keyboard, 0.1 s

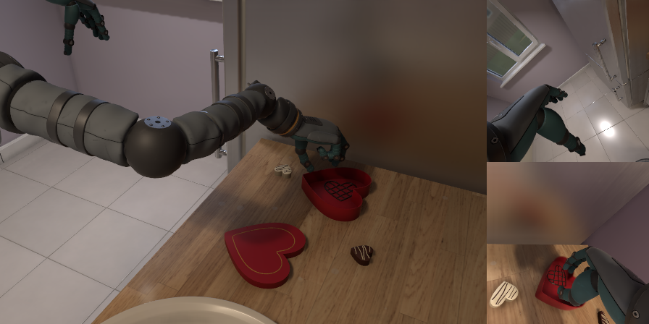R 162 506 745, 21 98 5, 94 -22 26, 36, tips 15 22 124, 24 72 125, 7 73 125, -10 40 66, -21 39 60. L -365 331 987, 0 100 0, -45 0 -89, 96, tips 15 12 123, 21 -106 124, 4 -106 125, -13 -107 122, -28 -104 102. Camera 1492, 0 56 83, 100 0 0

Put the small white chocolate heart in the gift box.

R> a10 w10 k2 q1 j1 z13 thumb 0 -2 0 index 0 2 0 middle 0 2 0
